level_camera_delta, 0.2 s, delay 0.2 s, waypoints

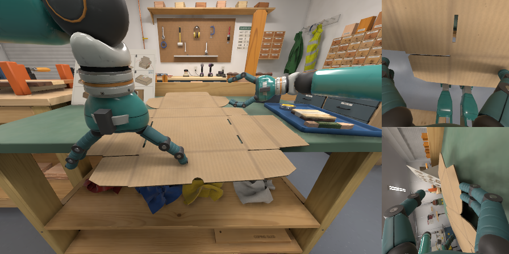R 172 84 537, -84 21 50, 18 98 -11, 68, tips 0 -49 146, 12 35 147, -12 37 147. L -118 172 202, -6 99 13, 100 5 5, 126, tips 0 102 125, 12 -101 129, -12 -101 129. Base. Head 0 24. Camera 1012, 0 41 91, 100 0 0

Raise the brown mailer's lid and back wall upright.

R457511502494497492482t500512500i500496500m500493499 L500501500500500500500t500499500i500499499m500498499 B501500500 E500499
